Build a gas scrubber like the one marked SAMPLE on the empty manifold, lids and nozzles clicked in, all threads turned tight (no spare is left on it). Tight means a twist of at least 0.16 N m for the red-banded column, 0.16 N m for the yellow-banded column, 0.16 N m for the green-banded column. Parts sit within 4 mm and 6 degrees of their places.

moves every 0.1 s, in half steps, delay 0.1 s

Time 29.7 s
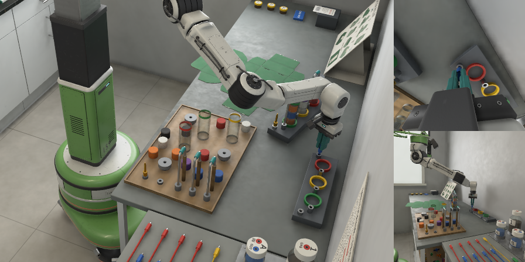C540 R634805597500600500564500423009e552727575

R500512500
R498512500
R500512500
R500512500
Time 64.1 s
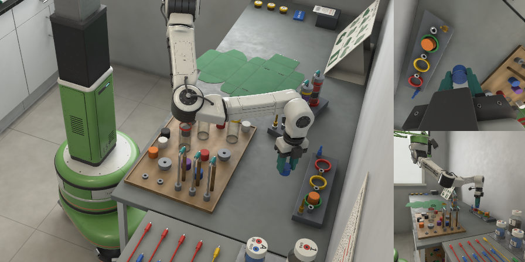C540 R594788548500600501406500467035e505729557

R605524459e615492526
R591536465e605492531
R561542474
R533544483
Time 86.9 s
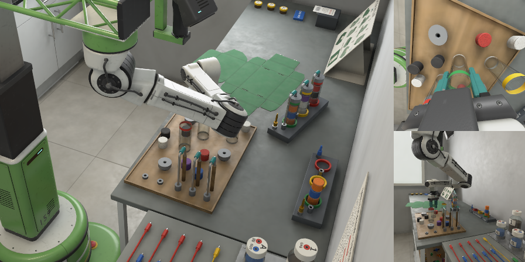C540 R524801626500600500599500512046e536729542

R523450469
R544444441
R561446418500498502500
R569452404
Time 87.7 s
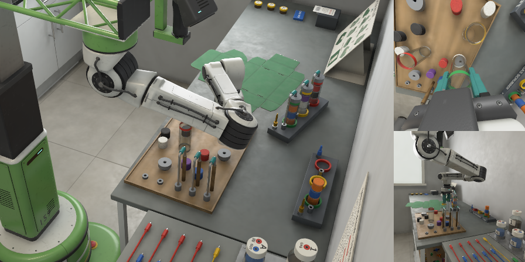C540 R545783598500600500599500514046e539715513

R587462403
R589462407500498500500
R595462411e486460450
R599462415e491458464
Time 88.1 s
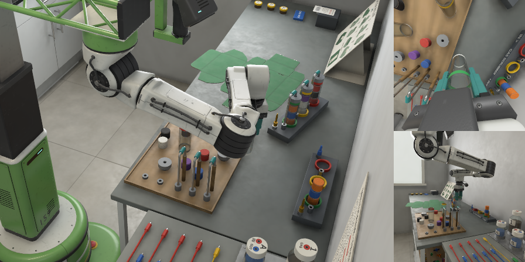C540 R563775578500600500599500515046e535708496

R601462421498498498500e495462476
R602462425e500468490
R608462429500498500500e506474504
R610466430500498500500e512474514
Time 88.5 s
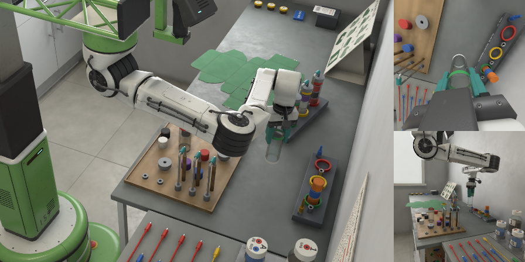C540 R584767561500600500599500516046e534700491

R610470432e515476525
R608478435e521482539
R594492443
R569514456
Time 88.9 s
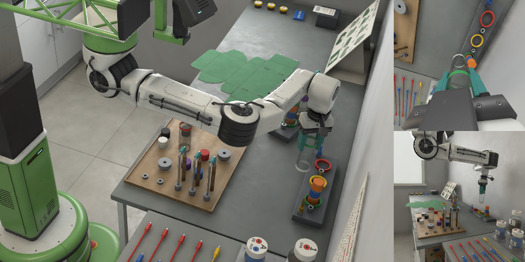C540 R607761546500600500599500517046e537695496

R543526473
R518524491500498498500
R504516500
R498510502
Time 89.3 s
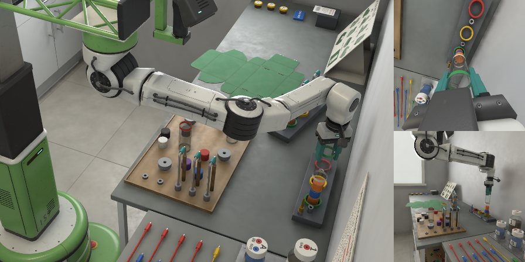C540 R618765539500600500598500517046e540697503

hold
hold
R500500500
hold
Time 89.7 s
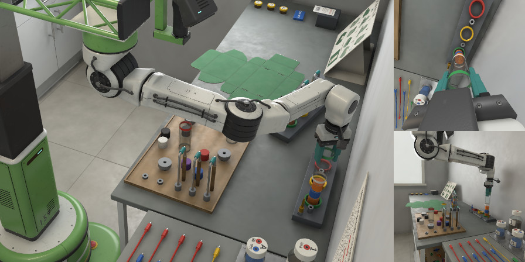C540 R618766540500600500598500518046e540698503

hold
R500514498
R500530498
R500540498
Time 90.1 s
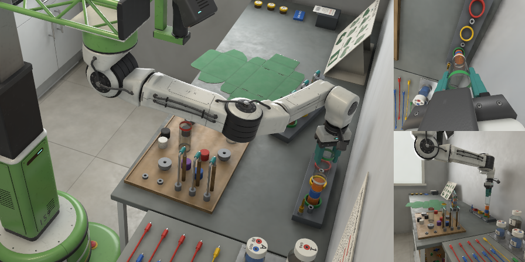C540 R618768539500600500598500518046e540699503

R500542500
R500542500e498518508
R498544500e502516510
R500542500
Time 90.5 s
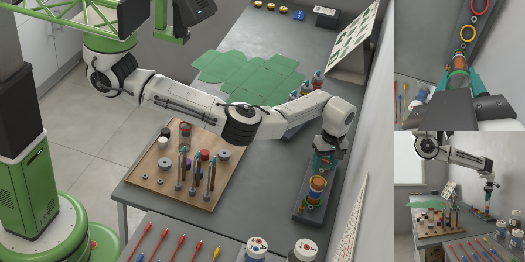C540 R618778539500600500598500518046e540704505

R500544500
R500542500
R498542500
R500534500
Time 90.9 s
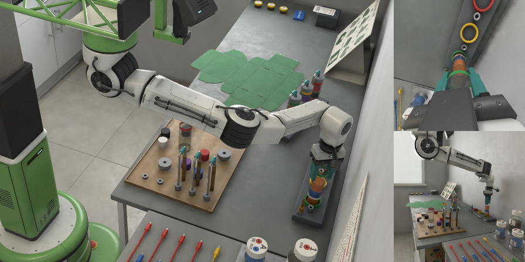C540 R618787539500600500598500518046e540708508

R500528500
R500520500
R498518500
R500510500
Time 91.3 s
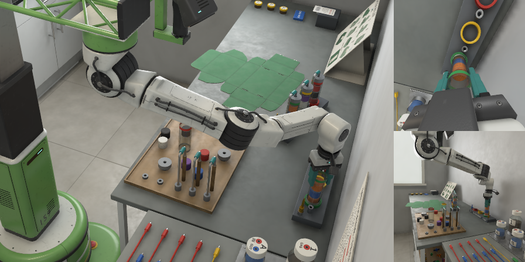C540 R618793539500600500598500518046e539712510

hold
hold
R500502500500534500500
R500502500500570500500e498502500
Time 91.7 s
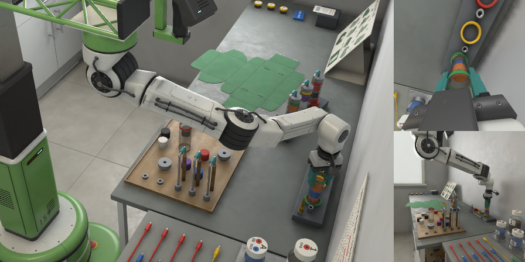C540 R618793539500600500599500516046e539713511

R500504500500598500500
R500504500500612500500e498506502
R500504500500618500500
R500504500500620500500
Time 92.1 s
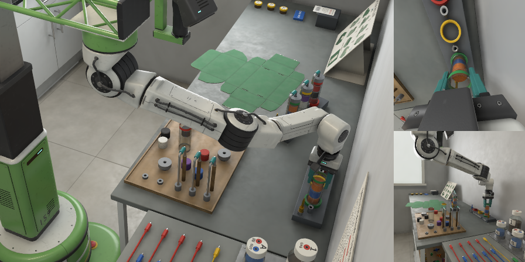C540 R618793539500600500585500447046e539714511

R502504500500620500500e496508504
R502504500500620500500
R502504500500620498500
R502504500500620498500e498510502
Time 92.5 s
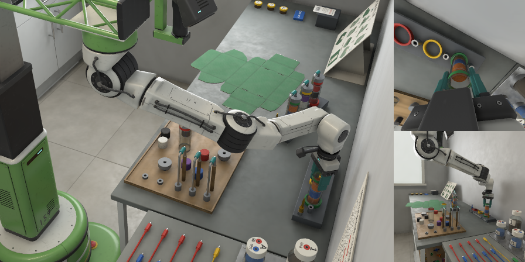C540 R617794539500600500515500401046e538716511

R502502498500620498500
R502502498500622498500
R502502498500622498500e496512502
R502502498500612498500
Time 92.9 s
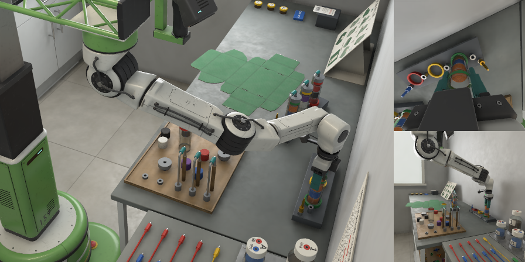C540 R617794539500600500434500425046e538718512

R502502498500572498500
R502502498500530498500
hold
hold
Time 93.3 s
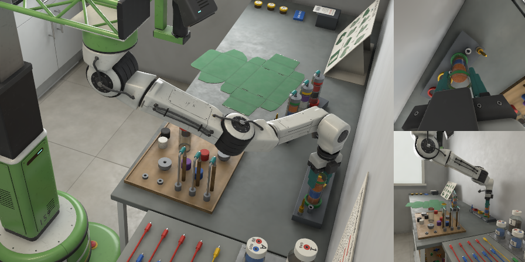C540 R617794540500600500409500459046e537719512

R500500500500500500500
hold
hold
hold
R500498500
hold
hold
hold
R500498500500500500510
R500500500
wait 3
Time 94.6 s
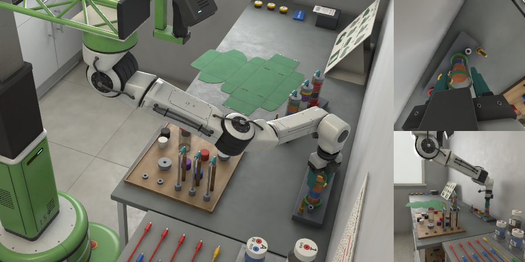C540 R618794539500600500409500459056e537719512

R500500500500470498500
R500502498500426498500
R500502498500396500500
R500500498500386500500e506484496
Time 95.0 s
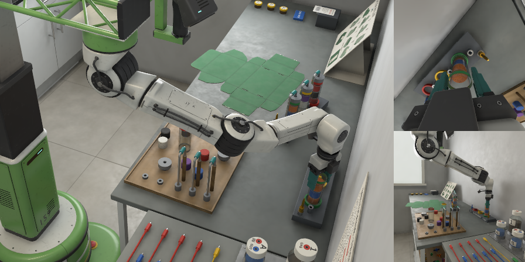C540 R618794539501600500422501438056e537720512

R500498500500384500500
R500498498500384500500
R498500500498384500500
R500500500498384500500e502486498
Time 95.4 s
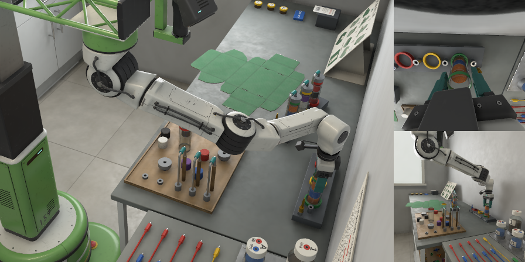C540 R618794539501600500494500400056e538717511

R500498500500386500500
R500498500500386500500
R498500500500384500500e502492498
R500500500498384500500
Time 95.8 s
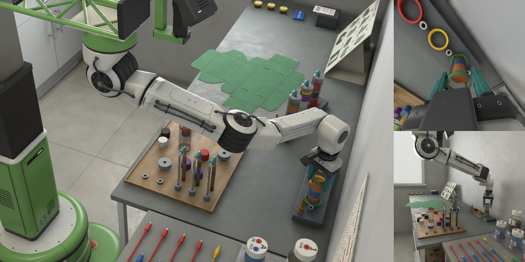C540 R618794539501600500570500428056e538715511

R500498500498384500500
R498500500500384500500e504490498
R500500500500414500500
R500498500500460500500
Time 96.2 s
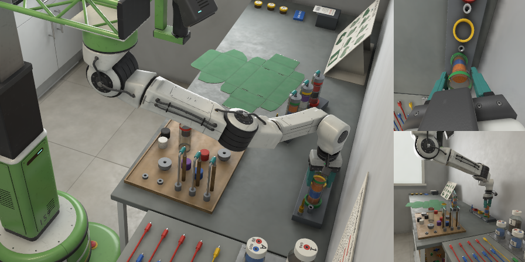C540 R618794539500600500600500505056e539713511

R500498502500490500500
hold
R500498500500500500486
hold
hold
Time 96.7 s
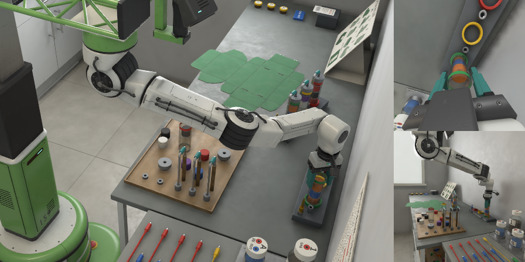C540 R618794539500600500597500523056e539713511

hold
hold
hold
R500500500
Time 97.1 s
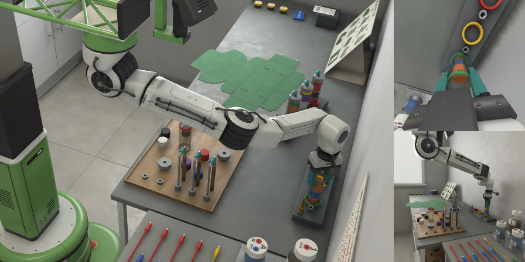C540 R618794539500600500597500523047e539713511

R500500500500530500500
R500500500500578500500
R500500500500610500500e496506500
R500500500500620500500
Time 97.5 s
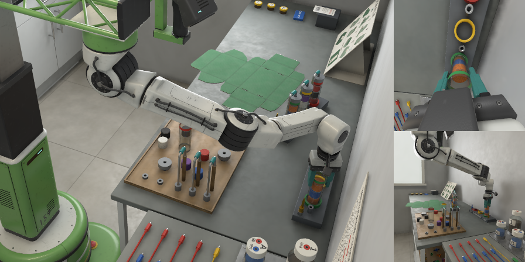C540 R618794539500600500599500487047e539714511

R500500500500620500500
R500500500500620500500e498506502
R500500500500620500500
R502500500500622500500
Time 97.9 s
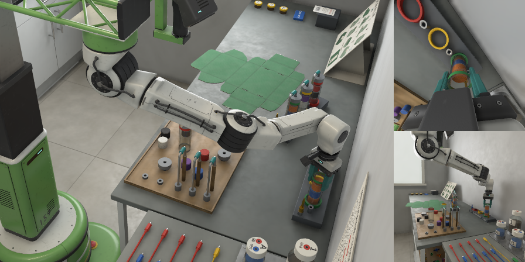C540 R617794539500600500554500416047e539715511

R502500500500622500500e496508504
R502500500500620498500
R502500498500620498500
R502500498500620498500e496510500
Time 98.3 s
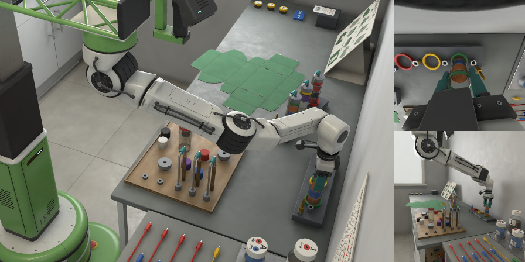C540 R617794539500600500470500405047e538717512

R502500498500620498500
R502500498500620498500
R502500498500592498500e496508500
R502500498500544498500
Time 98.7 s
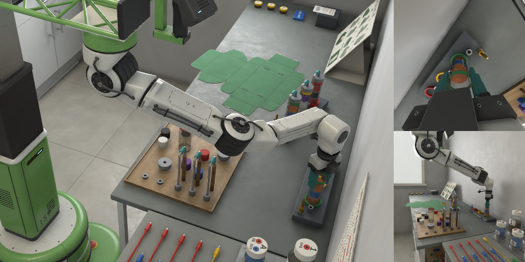C540 R618794539500600500408500460047e537720513

hold
hold
R500500500500500500500
hold
